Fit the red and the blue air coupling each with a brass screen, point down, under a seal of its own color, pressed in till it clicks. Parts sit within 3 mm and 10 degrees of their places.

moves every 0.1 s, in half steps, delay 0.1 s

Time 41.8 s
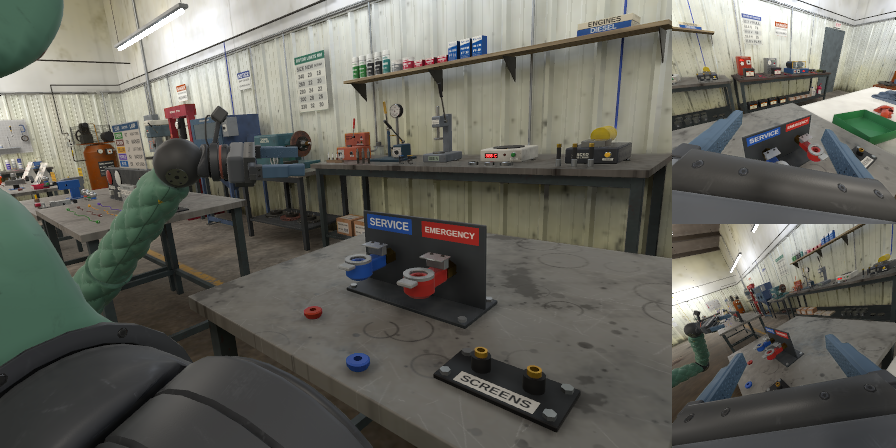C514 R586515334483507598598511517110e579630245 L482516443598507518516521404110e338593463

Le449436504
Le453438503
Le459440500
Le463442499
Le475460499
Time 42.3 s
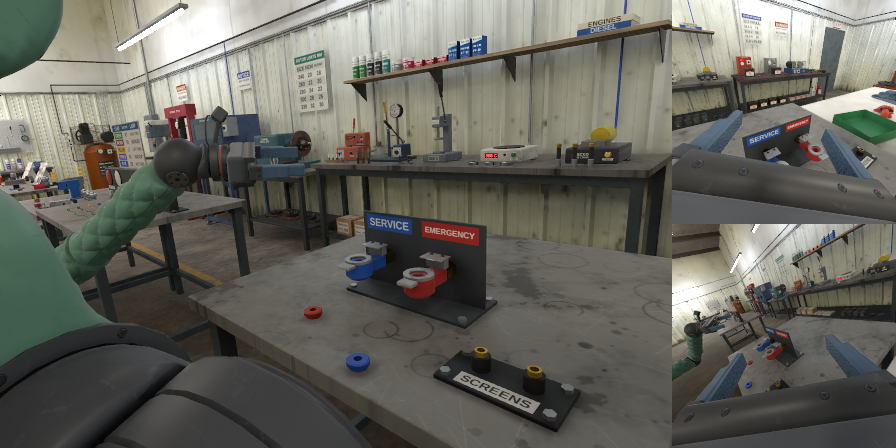C514 R586515334483507598598512517110e579630245 L482515443598507518516521404110e326577464

hold
hold
hold
hold
hold
L509500486498500504486
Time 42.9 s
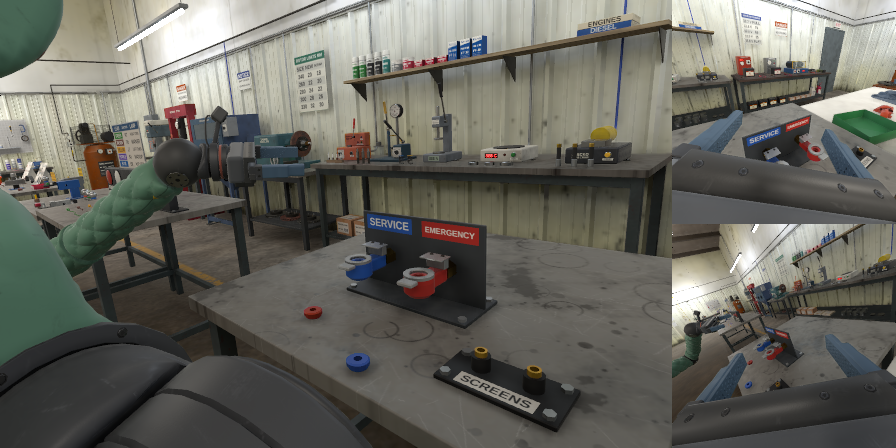C514 R586515334483507598598511517110e579630245 L482516443598507518516521403110e322571464

L525504474495498510473
L549512456492496518500
L564524445491496525476e627484548
L574536433491496531500e643474549
L574546430489496532487e647470540
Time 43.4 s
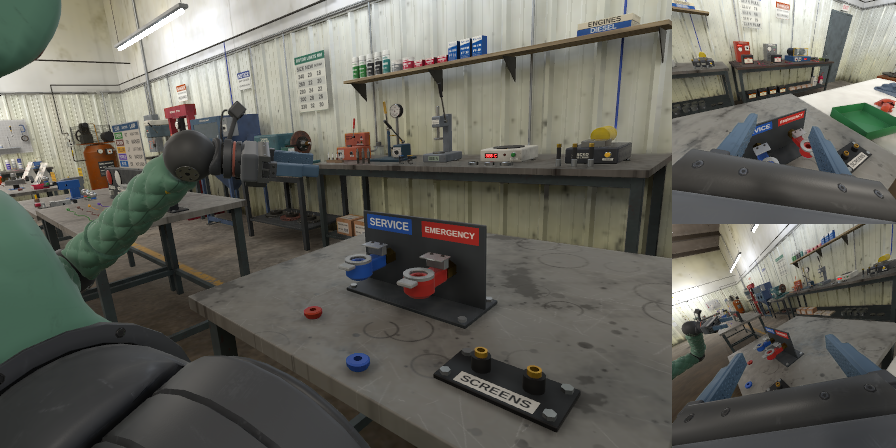C514 R586515334483507598598512517110e579630245 L493520433596522519515518403069e347568473

L573554429488494534500
L571560430486494535486
L570566431486494535500
L568568433486496535500
L566572435488496534500e630486495
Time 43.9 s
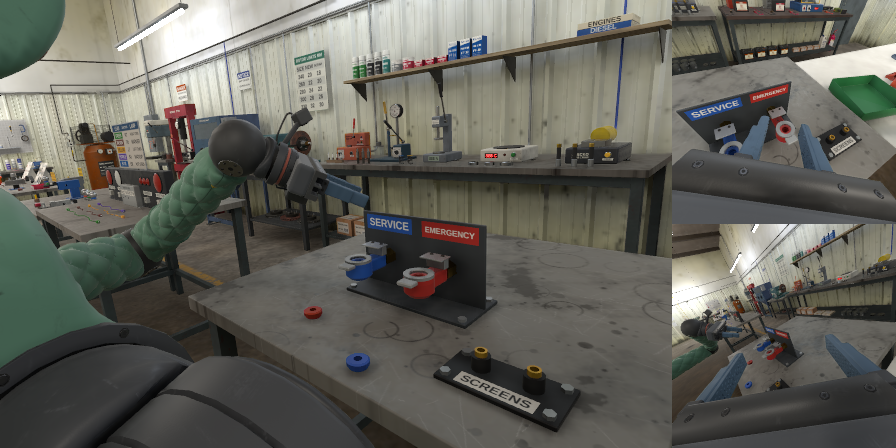C514 R586515334483507598598512517110e579630245 L511533417585549520515512402042e378564478

L566572435488494534500
L561574437488494534500
L561576434486496535500
L560576438488496534500
L558574439488494534500
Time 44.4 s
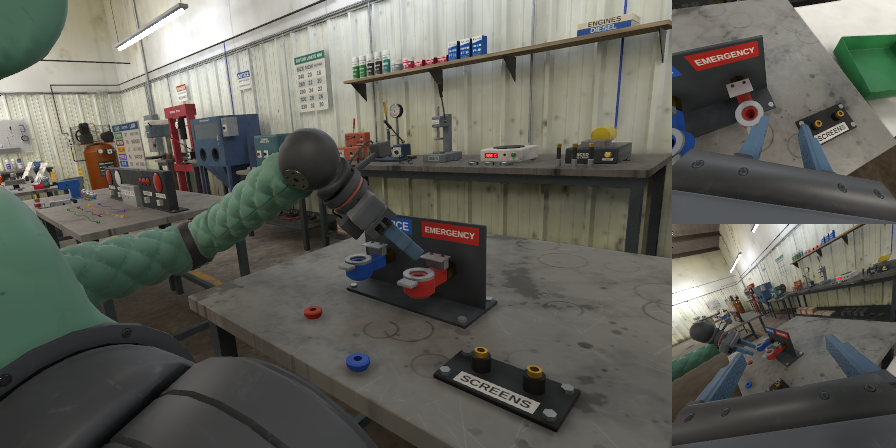C514 R586515334483507598598512517110e579629245 L530555399563576515517506402042e417562473

L557574438488494534500
L556572439488496531500
L548562449489496527500
L538550459491496522500
L526534470494498517500
